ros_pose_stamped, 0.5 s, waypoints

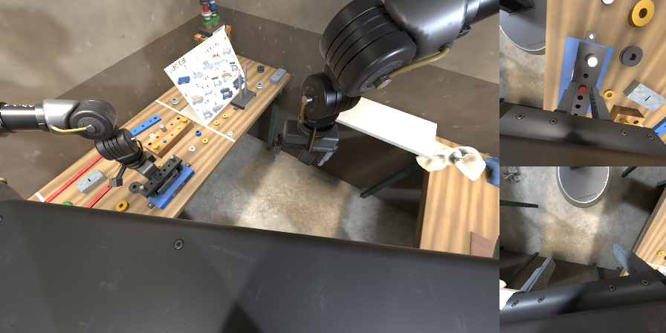R 374 -96 298, 0 0 -100, 0 100 0, 110. L 347 397 112, 0 0 -100, 43 90 0, 28. Base. Camera 115 8 699, 48 6 -88, 12 -99 0
right_pose: {position: {x: 0.3744, y: -0.0956, z: 0.2979}, orientation: {x: 0.000, y: -1.000, z: 0.000, w: 0.000}}
right_gripper: {position: 0.1100}
left_pose: {position: {x: 0.3472, y: 0.3970, z: 0.1122}, orientation: {x: 0.221, y: 0.975, z: 0.000, w: 0.000}}
left_gripper: {position: 0.0284}
base: {forward: 0.0000, left: 0.0000, turn_left: 0.000}

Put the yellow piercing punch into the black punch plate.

right_pose: {position: {x: 0.3743, y: -0.0959, z: 0.2980}, orientation: {x: 0.000, y: -1.000, z: 0.000, w: 0.000}}
left_pose: {position: {x: 0.3594, y: 0.3979, z: 0.1414}, orientation: {x: 0.221, y: 0.975, z: 0.000, w: 0.000}}
